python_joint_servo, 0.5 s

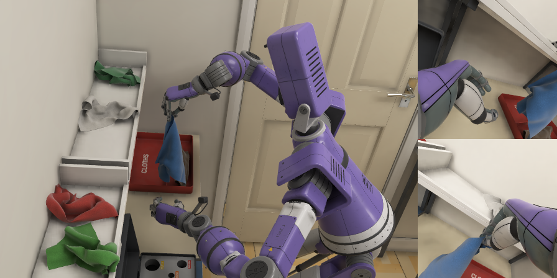R joints 128 40 -72 117 61 -85 62, 540 -62 382, 21 4 -98, 95 21 21, 0, tips 13 44 124, 21 49 125, 2 49 126, -13 46 122. L joints 72 72 -71 124 -7 -16 148, 490 121 176, 20 -89 -42, -98 -22 0, 38, tips 15 -20 124, 21 -73 125, 4 -73 125, -13 -73 122. Torso joints 374. Base. Camera 242 1267 1305, 10 -80 -59, -98 -19 9
right.servo_j([2.233, 0.696, -1.262, 2.041, 1.065, -1.492, 1.089])
right.gripper.move(0.000)
right.move_thumb(0.013, 0.044, 0.124)
right.move_index(0.021, 0.049, 0.125)
right.move_middle(0.002, 0.049, 0.126)
right.move_ring(-0.013, 0.046, 0.122)
left.servo_j([1.254, 1.262, -1.243, 2.168, -0.117, -0.271, 2.585])
left.gripper.move(0.038)
left.move_thumb(0.015, -0.020, 0.124)
left.move_index(0.021, -0.073, 0.125)
left.move_middle(0.004, -0.073, 0.125)
left.move_ring(-0.013, -0.073, 0.122)
torso.move(0.374)
base.move(0.000, 0.000, 0.000)

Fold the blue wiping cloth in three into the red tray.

right.servo_j([2.212, 0.746, -1.245, 2.018, 1.145, -1.358, 0.915])
right.move_thumb(0.020, 0.077, 0.106)
right.move_index(0.019, 0.028, 0.115)
right.move_middle(0.006, 0.037, 0.120)
left.servo_j([1.324, 1.239, -1.295, 2.152, -0.056, -0.261, 2.536])
left.move_middle(0.004, -0.073, 0.126)
